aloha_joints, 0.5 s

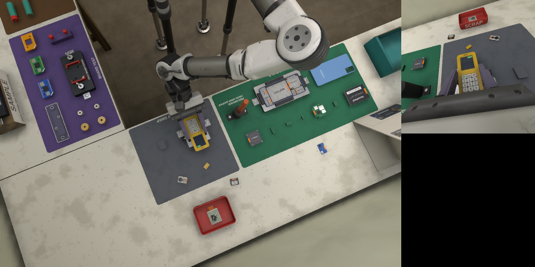R joints -7 106 122 135 143 95 -137, 622 -246 888, 82 -1 -58, -2 -100 -1, 49. Torso joints 662. Base. Camera 736 -292 1731, -12 7 -99, 41 91 1
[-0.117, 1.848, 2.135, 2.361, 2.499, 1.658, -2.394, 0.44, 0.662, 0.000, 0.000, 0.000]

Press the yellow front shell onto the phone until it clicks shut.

[-0.112, 1.846, 2.135, 2.356, 2.495, 1.662, -2.388, 0.56, 0.663, 0.000, 0.000, 0.000]
